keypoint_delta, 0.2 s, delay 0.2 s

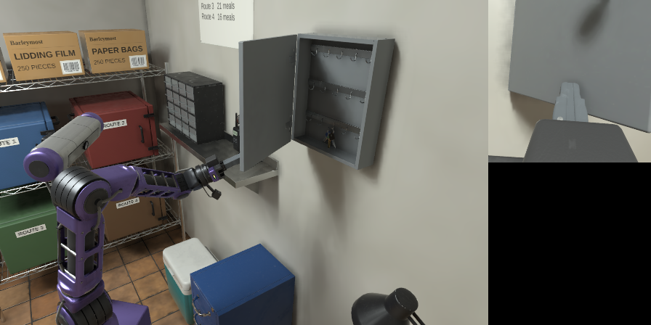R 16 406 938, 91 -37 20, 21 0 -98, 0. Camera 1731, 0 42 91, 100 1 0

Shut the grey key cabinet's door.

R578480456508535512509535512
